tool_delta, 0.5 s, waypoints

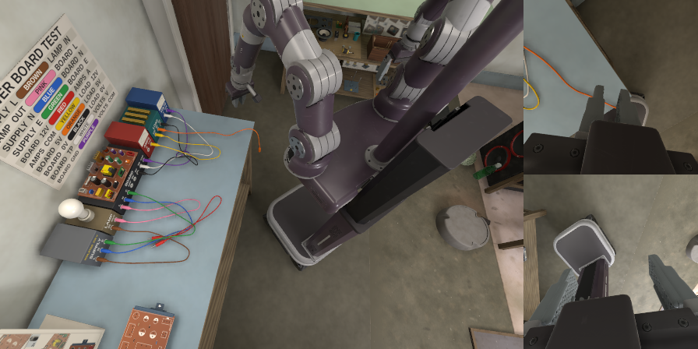R 530 650 766, 0 100 -1, 97 0 24, 94. L -69 740 688, -13 98 18, 83 1 56, 19. Base. Camera 872, 3 90 44, 100 -4 0

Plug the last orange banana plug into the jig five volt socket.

R491496496500501499500 L493493497499501500500 B504496500
